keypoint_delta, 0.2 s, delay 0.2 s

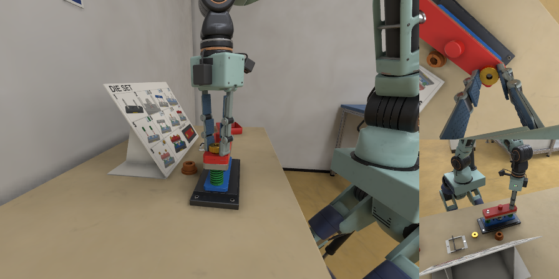R 14 137 401, 0 100 0, 73 0 -69, 33. Base. Camera 272, 0 30 95, 100 1 0

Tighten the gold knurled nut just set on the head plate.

R500500499525500482474500523 B500500500
